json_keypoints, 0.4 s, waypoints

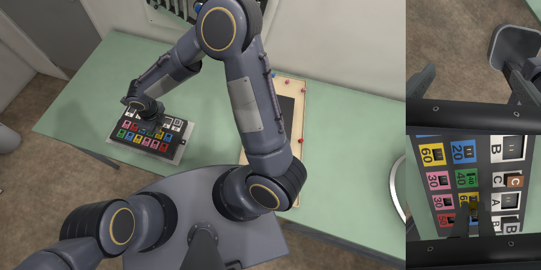R 378 76 91, 0 0 -100, 84 -55 0, 11. L 171 462 356, 0 0 -100, 10 -99 0, 110. Base. Head -15 66. Camera 29 -13 744, 39 -11 -91, -26 -97 0
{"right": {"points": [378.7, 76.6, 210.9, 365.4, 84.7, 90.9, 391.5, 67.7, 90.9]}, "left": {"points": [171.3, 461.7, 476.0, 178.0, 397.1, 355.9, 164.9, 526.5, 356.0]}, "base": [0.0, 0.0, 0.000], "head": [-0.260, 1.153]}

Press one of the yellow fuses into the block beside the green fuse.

{"right": {"points": [378.8, 78.8, 200.1, 370.1, 84.2, 80.1, 386.8, 73.1, 80.1]}, "left": {"points": [171.4, 461.0, 476.1, 178.1, 396.5, 356.0, 164.9, 525.8, 356.2]}, "base": [-0.2, 0.0, 0.000]}
